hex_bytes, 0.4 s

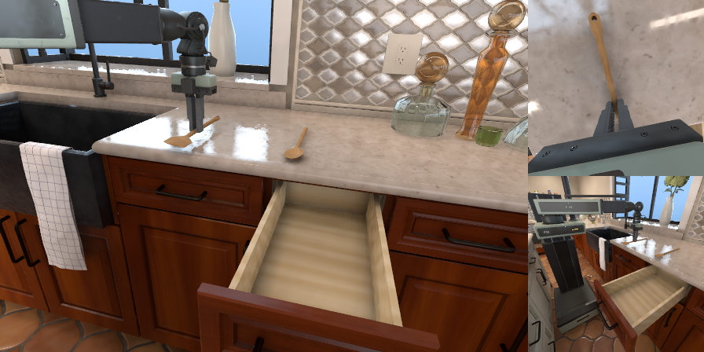R -182 249 852, 0 100 0, 97 0 -25, 10. Camera 1201, 2 42 91, 100 -4 0

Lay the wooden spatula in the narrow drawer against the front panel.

554ABE803800800800FFF
